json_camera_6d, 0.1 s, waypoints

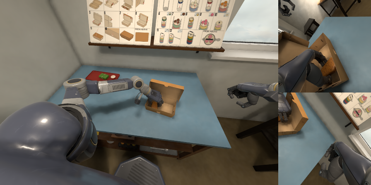R 459 42 448, 9 65 75, -18 -73 66, 10, tips 17 29 106, 18 65 108, 6 43 74, -10 40 66, -21 39 59. L 116 83 671, 12 53 84, -96 -16 24, 40, tips 16 -16 125, 24 -73 125, 6 -69 126, -10 -43 56, -22 -42 51. Base. Head 27 48. Camera 574, 0 -67 -74
{"right": {"position": [0.459, 0.042, 0.448], "rotation": [-0.980, 0.192, -0.056, -0.181, -0.732, 0.657], "gripper": 0.010, "thumb": [0.017, 0.029, 0.106], "index": [0.018, 0.065, 0.108], "middle": [0.006, 0.043, 0.074], "ring": [-0.010, 0.040, 0.066], "little": [-0.021, 0.039, 0.059]}, "left": {"position": [0.116, 0.083, 0.671], "rotation": [-0.264, 0.830, -0.491, -0.957, -0.164, 0.239], "gripper": 0.040, "thumb": [0.016, -0.016, 0.125], "index": [0.024, -0.073, 0.125], "middle": [0.006, -0.069, 0.126], "ring": [-0.010, -0.043, 0.056], "little": [-0.022, -0.042, 0.051]}, "base": [0.000, 0.000, 0.000], "head": [0.470, 0.836]}

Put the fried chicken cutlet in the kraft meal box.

{"right": {"position": [0.459, 0.042, 0.448], "rotation": [-0.980, 0.192, -0.056, -0.181, -0.732, 0.657], "gripper": 0.010, "thumb": [0.018, 0.030, 0.106], "index": [0.017, 0.064, 0.108], "middle": [0.006, 0.043, 0.074], "ring": [-0.010, 0.040, 0.066], "little": [-0.021, 0.039, 0.059]}, "left": {"position": [0.115, 0.084, 0.671], "rotation": [-0.264, 0.831, -0.490, -0.957, -0.163, 0.239], "gripper": 0.049, "thumb": [0.016, -0.011, 0.125], "index": [0.024, -0.078, 0.125], "middle": [0.006, -0.077, 0.126], "ring": [-0.010, -0.041, 0.059], "little": [-0.021, -0.040, 0.055]}, "base": [0.000, 0.001, -0.001], "head": [0.468, 0.836]}
